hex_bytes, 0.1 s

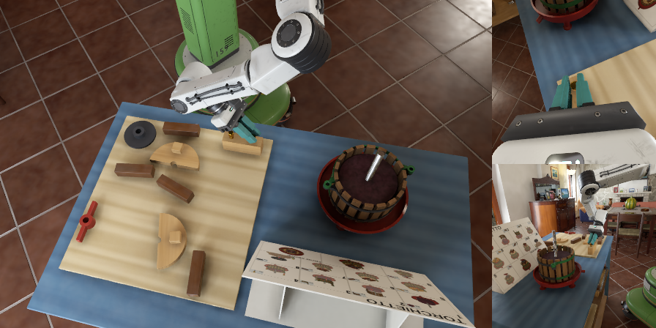R -30 922 583, 64 69 -33, -46 0 -89, 15. Base. Camera 1014, -5 88 47, 100 5 0

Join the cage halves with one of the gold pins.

8687F67A8800800800FF3800800800
